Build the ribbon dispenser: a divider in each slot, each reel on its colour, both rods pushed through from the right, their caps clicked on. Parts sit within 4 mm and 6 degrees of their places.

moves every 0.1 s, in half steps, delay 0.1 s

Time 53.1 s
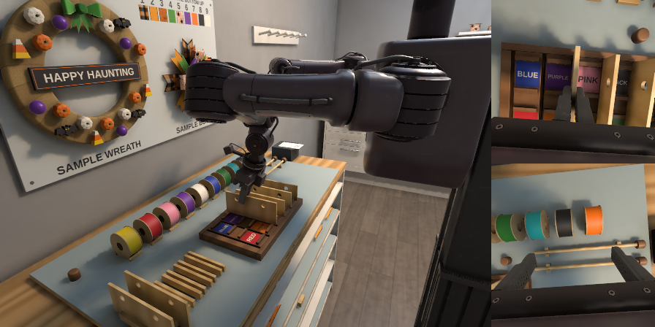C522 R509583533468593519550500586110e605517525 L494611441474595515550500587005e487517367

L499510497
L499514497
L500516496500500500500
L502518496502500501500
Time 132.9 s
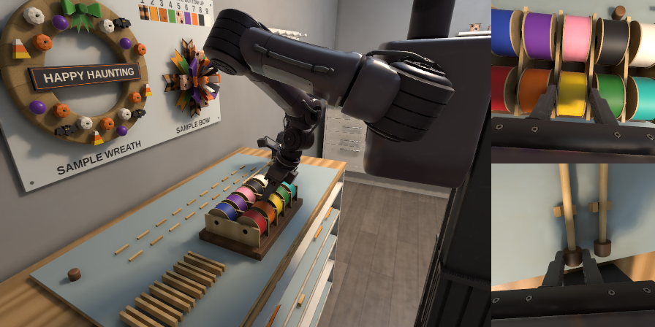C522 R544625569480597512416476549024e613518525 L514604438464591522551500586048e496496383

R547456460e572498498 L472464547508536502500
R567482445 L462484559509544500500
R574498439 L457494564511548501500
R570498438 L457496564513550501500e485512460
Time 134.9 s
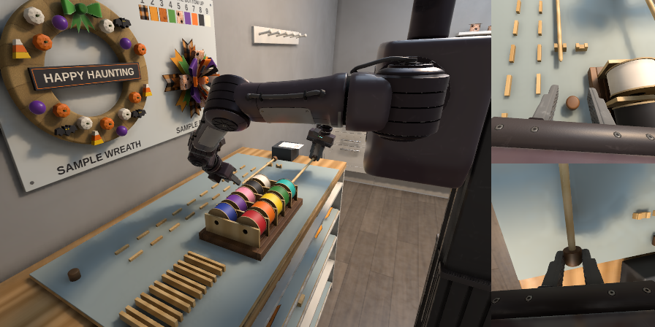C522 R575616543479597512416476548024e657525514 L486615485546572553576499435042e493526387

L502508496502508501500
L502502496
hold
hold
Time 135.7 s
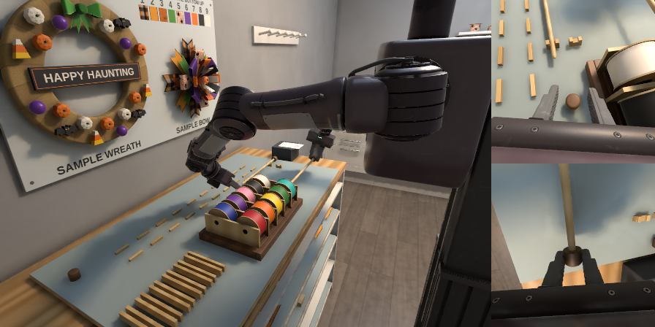C522 R574616541480597513416476549024e657525514 L486619485550571550570500429042e495530390

R473498448
R466498434
R459498426
R457498421
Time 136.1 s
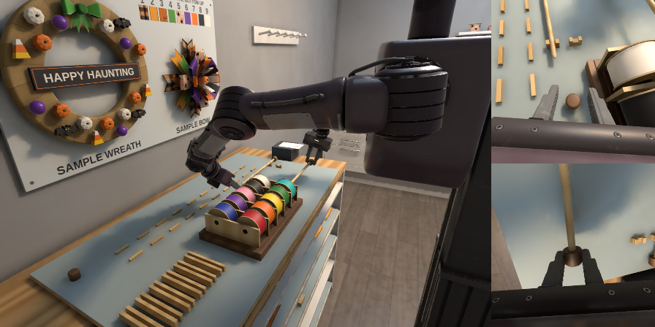C522 R567616529480597513416476549024e652523517 L486619485550571550570500429042e495530390

R456498418
R457498416
R457498416
R456496418
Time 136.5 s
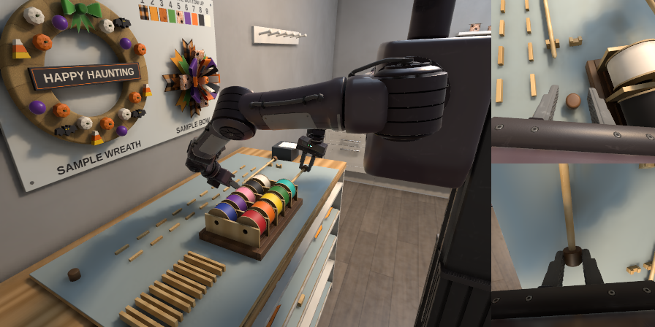C522 R557616512480597513416476549024e639520522 L486619485550571550570500429042e495530390

R455496420
R456498418
R456498418
R458498419
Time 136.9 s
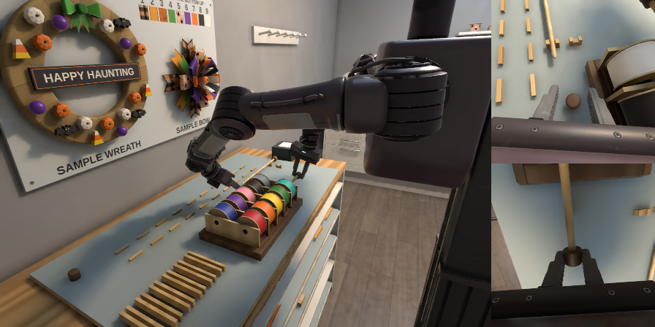C522 R547616494480597513416476549024e618518526 L486619485550571550570500429042e495530390

R458498424 L502506495
R462500430 L502516495
R469500442 L504530495
R479500455 L504536495
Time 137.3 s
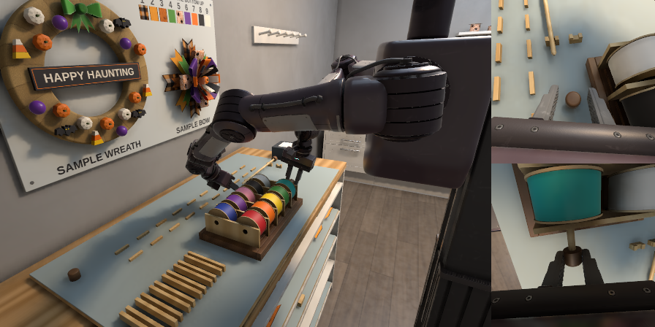C522 R538616479480597513416476549024e596518523 L486622484550571550570500429042e496532390

R487498472 L504530495
R494498484500500500514 L503516497500500500460
R497498492 L503506497500500500460
R500498496 L502502496500500500460
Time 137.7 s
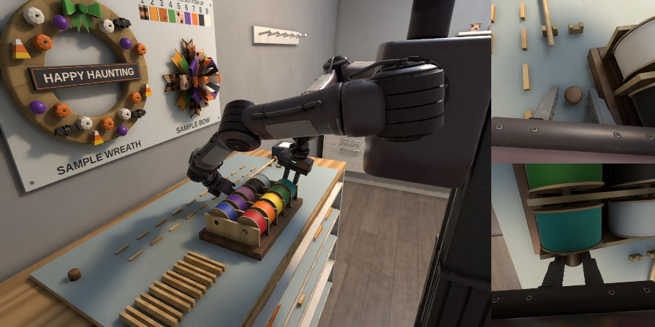C522 R535616473480597513416476549024e588519520 L486628484550571550570500429042e498537392

L502500496
L502498496500500500470
hold
hold
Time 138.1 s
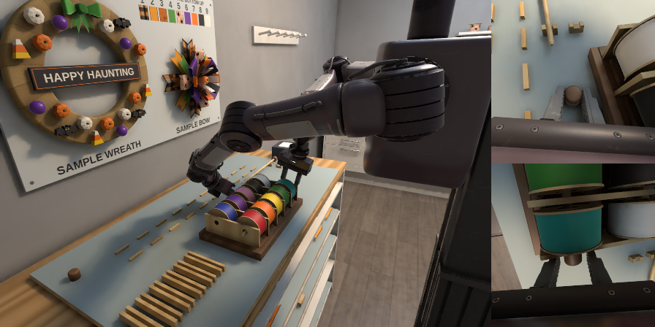C522 R535616473480597513416476549038e587519520 L486628484550571549570500429024e499538392

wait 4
R501500498 L504496495
hold
hold
hold
R506484496 L502480495501498498500
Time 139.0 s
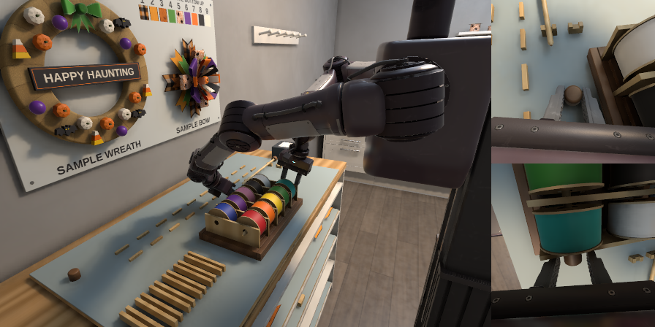C522 R535616473480597513416476549038e587519520 L487628484550571549570500429024e498538392

R510468502 L500464491499496497500
R510466531 L489458475494486489500
R509476561 L482462459488474477500
R503490585 L474472451486466469500
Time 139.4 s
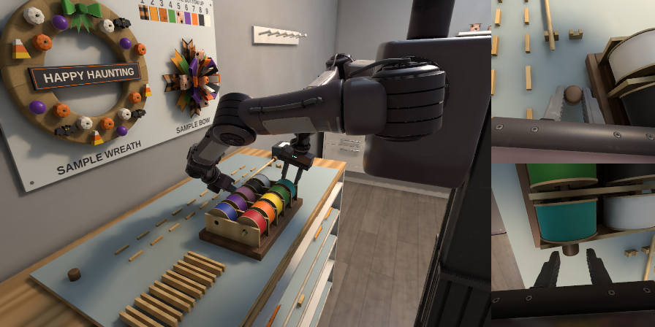C522 R536611476480597513416476549038e592517521 L485622482550570551574495433024e495533388

R499502598e574500516 L472482450485464467500
R497508602e561500510 L471488447485466467500
R497508602e552502506 L471488447484466468500
R498506600e542506504 L471488447484466468500
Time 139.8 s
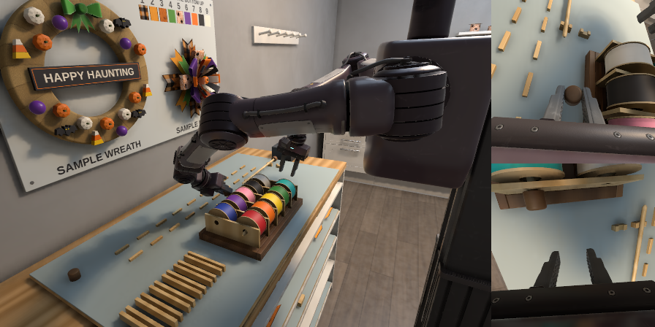C522 R536611497480597512416476549038e608516525 L479618472552564557585470456024e490532376

R498506600e532502502 L471488447484464468500
R498506600 L472486450484464468500
R497506602 L471488449484466468500
R497508602 L471488449484466468500
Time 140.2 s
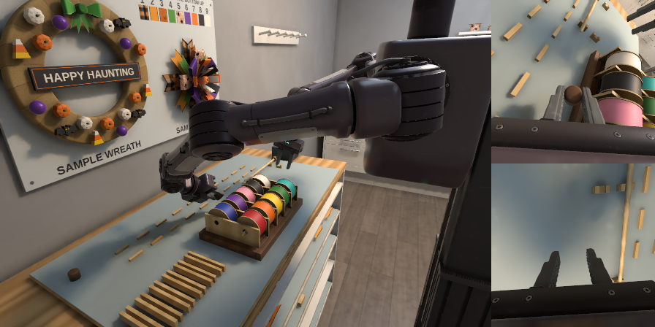C522 R536613520480597512416476549038e617517525 L472615461551559563582445485024e487533364

R499508603 L471488449484464468500
R498506600 L471488447484464468500
R498506600 L470488446484466468500
R498506600 L469488448484466468500
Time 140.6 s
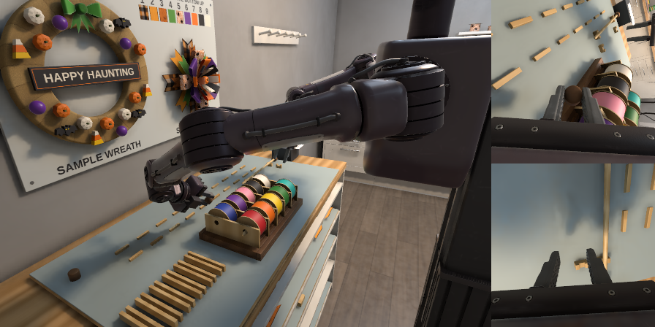C522 R535615543480597512416477549038e617518526 L465613450547556569567427514024e486534352

R498506600 L469490448484464468500
R497506593 L469490448486464469500
R497504582 L469488448486466469500
R499502559 L473490448484466468500
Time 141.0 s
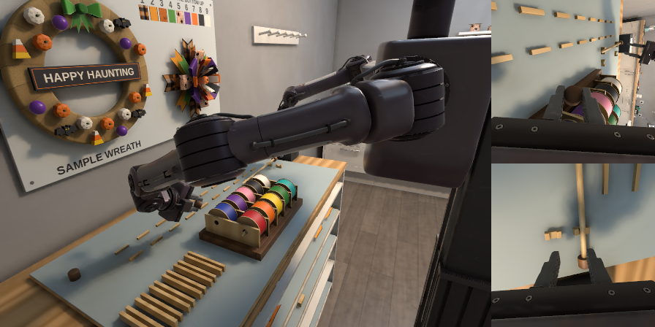C522 R535617563480597512416476549038e610519525 L459611440541554573544418536024e487535342

R499500535 L477490450484464468500
R502498514 L483490450484464468500
L490490449484466468500
L499492453483466470500
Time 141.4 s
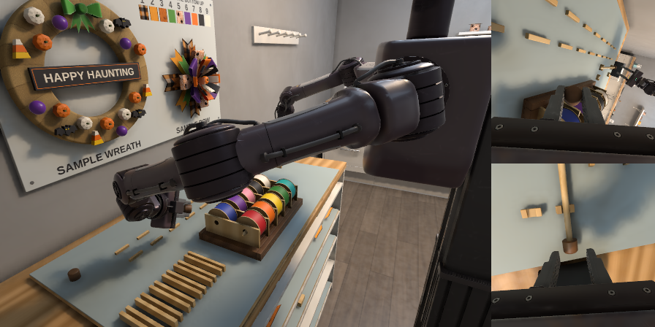C522 R534618575480597512416476549038e605521525 L452609428533555577507417556024e490535332

L509494456484464468500
L518494460484464468500
L525494459484466468500
L535494461484466468500
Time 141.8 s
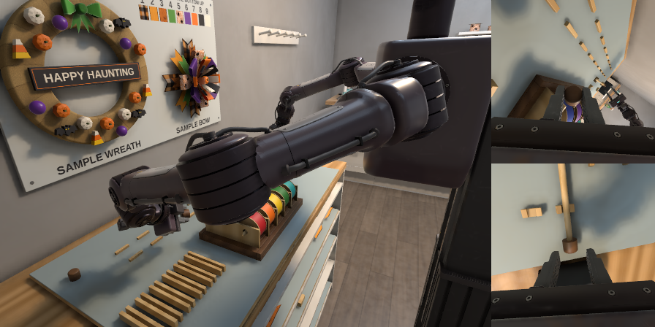C522 R534618575480597513416476549038e605521525 L453608419525558578471428563024e494535320

L541494464486464469500
L547494464486464469500
L549496465484466468500
L549498470486468469500
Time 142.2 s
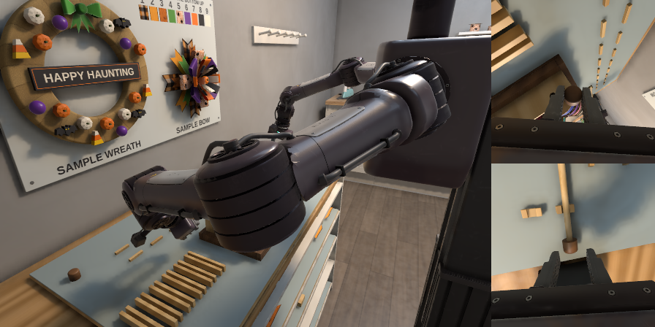C522 R534618575480597513416476549038e605521525 L462607411518562576439446558024e502534308

L545500479486472474500
L535504496490482482500
L524506509497492492500
L513506510
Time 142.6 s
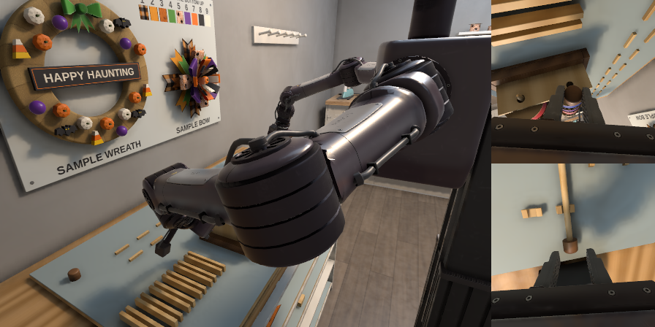C522 R534617575480597513416476549038e605521525 L471607407515567573420465548024e507532301

hold
L501498498500500500500
hold
hold
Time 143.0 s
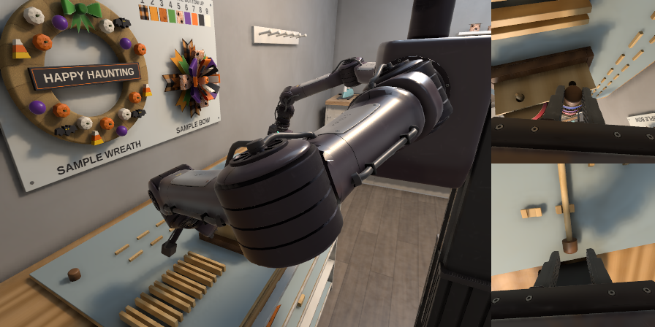C522 R534618575480597513416476549038e605521525 L472608408515566573419466548024e507532301

hold
L502500501
hold
hold
hold
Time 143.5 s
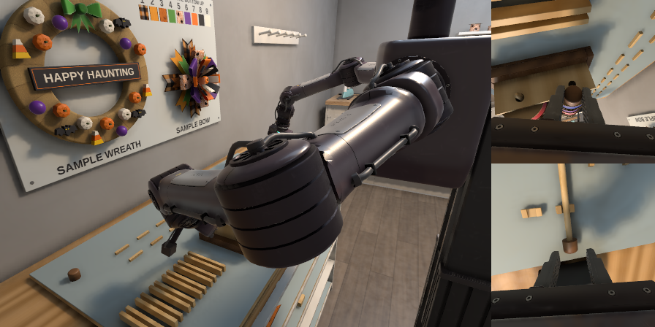C522 R534618575480597513416476549038e605521525 L472608408515566573419466548024e507532302

R501508498499498502500
R500520500
R499534502
R497542501
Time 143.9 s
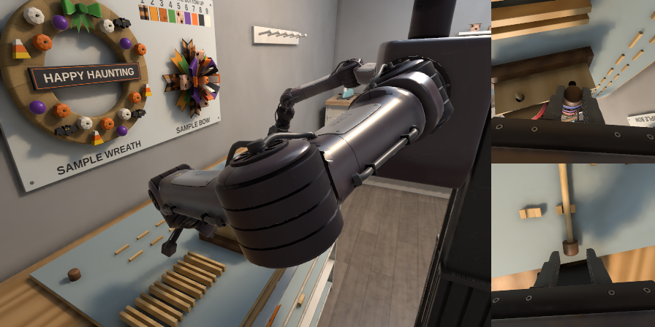C522 R534621575479597512416476548038e604522524 L472608408515566573419466548024e507532302

R498534499
R498520499500500500462
R501508498
hold
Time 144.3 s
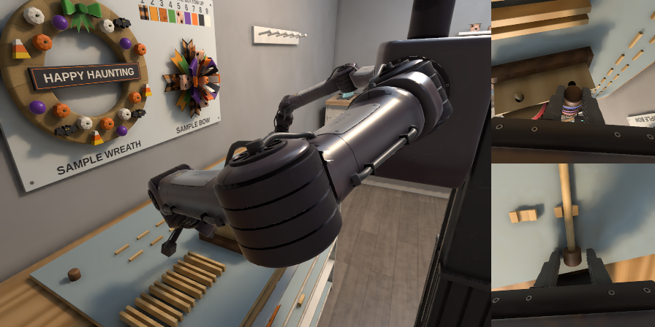C522 R533628576479597512416476548038e600526524 L472608408515566573419466548024e507532302

hold
R503498499
hold
hold
hold
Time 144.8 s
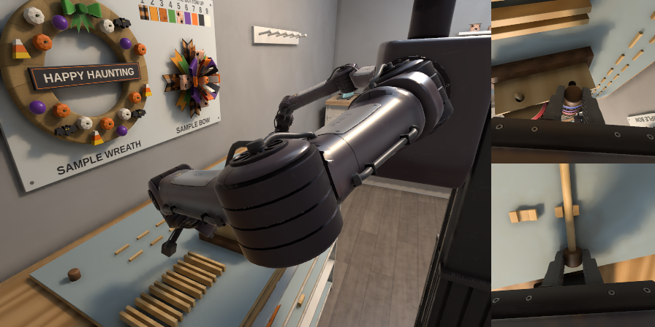C522 R533628576479597512416476548024e600526524 L472608408515566573419466548024e507532302

hold
R502486496
R503470497
R510450492
R523440480
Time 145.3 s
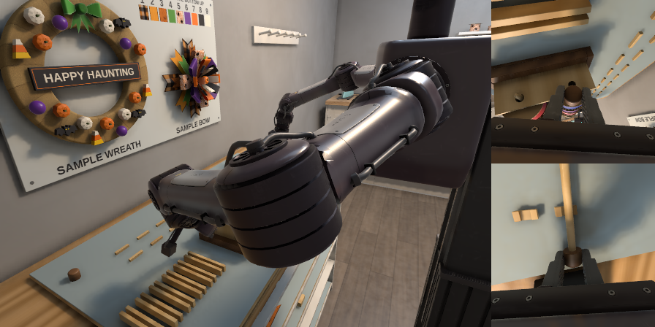C522 R533624575479597512416476548024e601525524 L472608408515566573419466548024e507532302

R542456460e564468509
R561482444
R566494438
R560496442
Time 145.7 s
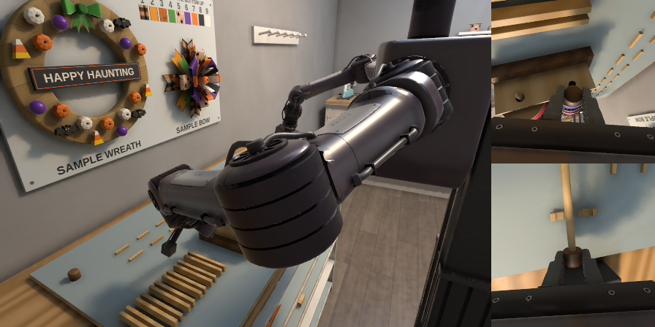C522 R541617568479597512416476548024e616519526 L472608408515566573419466548024e507532302

R548498452
R537498462
R525498474
R516498483
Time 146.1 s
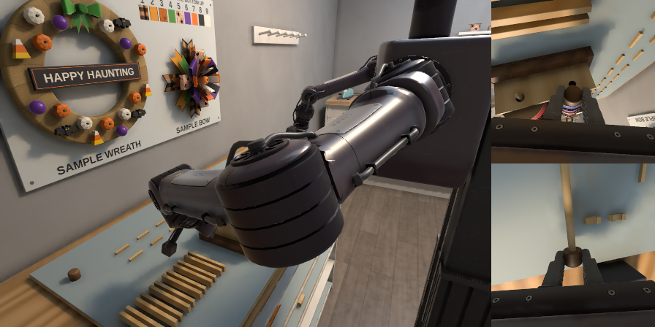C522 R553616556479597512416476548024e631519524 L472608408515566573419466548024e507532302

hold
R503498497
hold
hold
R498498490
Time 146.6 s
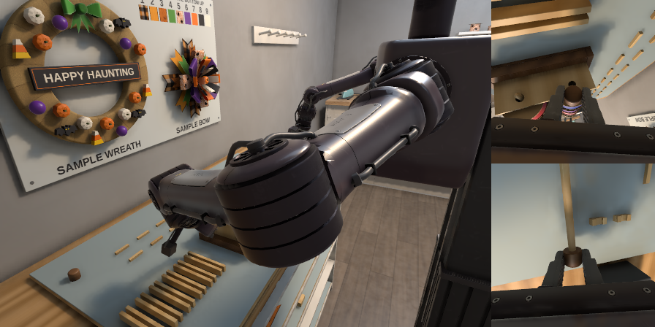C522 R554616555479597512416476548024e634519524 L472608408515566573419466548024e507532302

R492498483
R487498472
R482498463
R474498451
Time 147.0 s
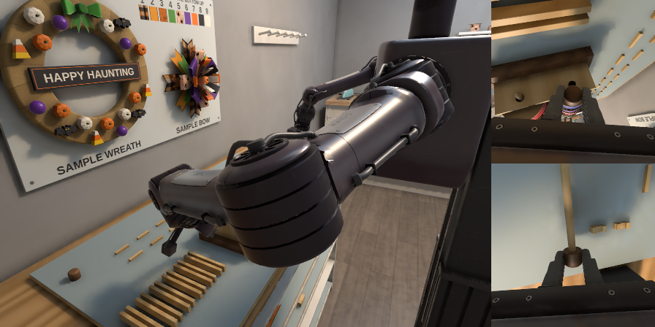C522 R552616552479597512416476549024e633519524 L472608408515566573419466548024e507532302

R467500438
R463500428
R458498419e454492505
R456498418e447490504
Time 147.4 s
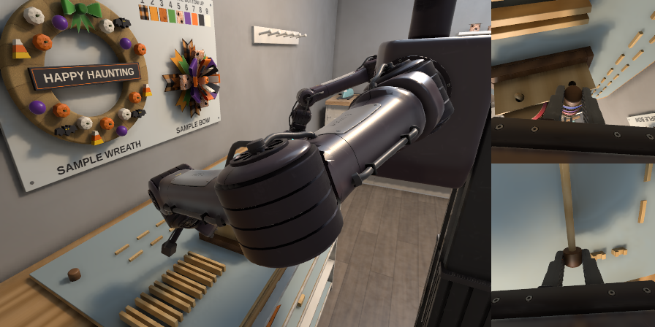C522 R545616540479597512416476549024e628519525 L472608408515566573419466548024e507532302

R455498420e444492503
R458498419
R456498418
R458498419
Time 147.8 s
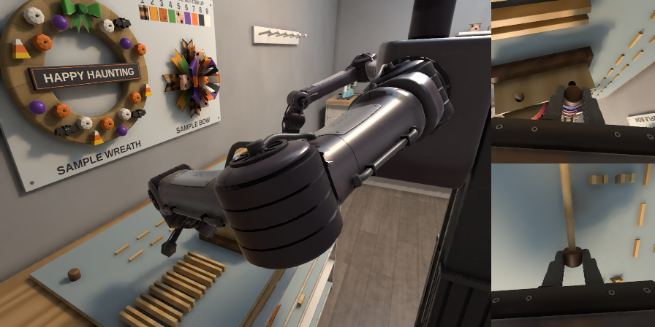C522 R534616520479597512416476549024e616518526 L472608408515566573419466548024e507532302

R458498419
R458500419
R457498421499498502500
R460498424e424498478
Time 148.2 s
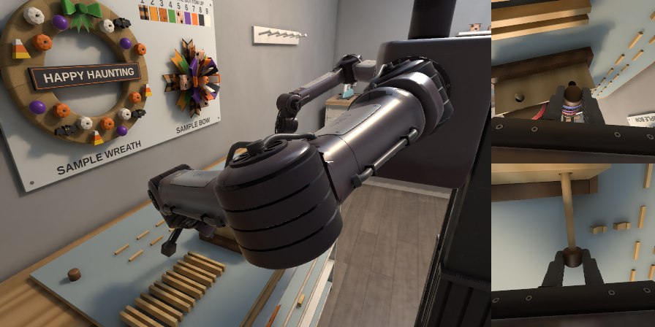C522 R525616504479597512416476549024e601518524 L472608408515566573419466548024e507532302

R462498430
R469498444
R479500460500500500500
R489500475 L504498502
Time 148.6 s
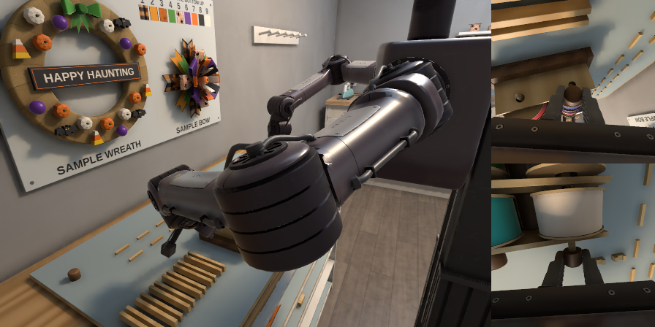C522 R515616488479597512416476548024e587518519 L472608408515566573419466548024e507532301

R495500487500500500514
R499500493
hold
hold
